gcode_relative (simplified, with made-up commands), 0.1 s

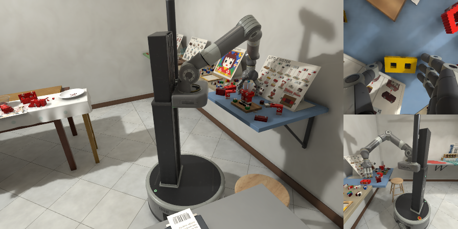R 457 372 807, 0 0 -100, -89 46 0, 98, tips 0 -62 176, 30 60 178, 0 59 178, -30 59 178. Base. Camera 209 -1232 1427, -19 87 -45, 98 18 -7

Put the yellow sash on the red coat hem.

G91 G1 X-0.3 Y-0.2 Z-2.3 A0.0 B0.0 C0.0 S98.3
